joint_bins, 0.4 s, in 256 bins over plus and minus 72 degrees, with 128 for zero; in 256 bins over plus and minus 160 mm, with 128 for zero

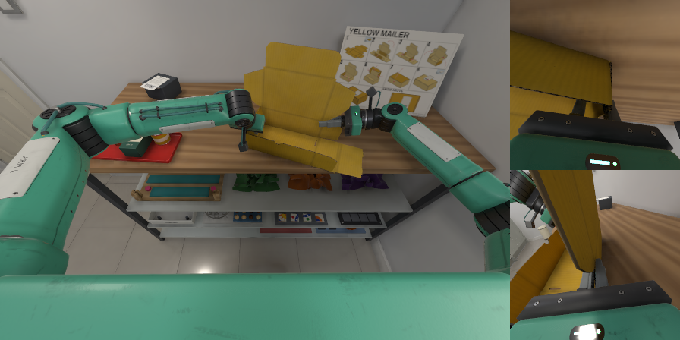R joints 49 53 -48 84 134 -56 107, 674 -250 933, 25 93 -28, 96 -26 -1, 4. L joints 83 24 -89 100 52 -74 67, 666 9 906, 55 -14 -82, 24 97 0, 27. Torso joints 572. Base. Head 0 52. Camera 129 -2 1355, 61 0 -79, -1 -100 0

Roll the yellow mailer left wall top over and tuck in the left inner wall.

128 128 128 128 128 128 128 1 128 129 128 128 129 129 126 57 128 128 128 128 128 128
